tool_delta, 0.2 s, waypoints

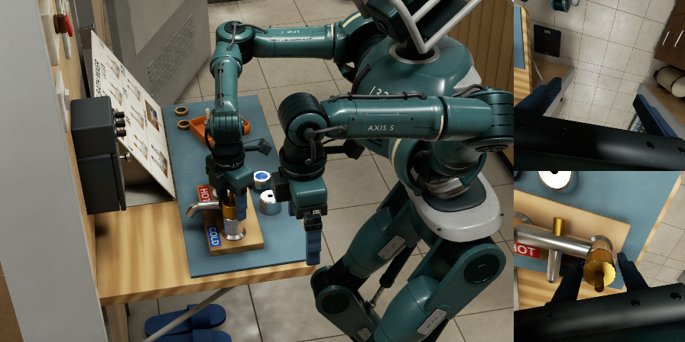R -99 1163 1449, 0 100 -1, 63 0 -77, 53. L 39 867 1015, 0 100 0, 19 0 -98, 110. Base. Camera 1263, -2 59 81, 100 4 0

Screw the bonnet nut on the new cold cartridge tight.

R500500500500500444500 L500500500 B500500500
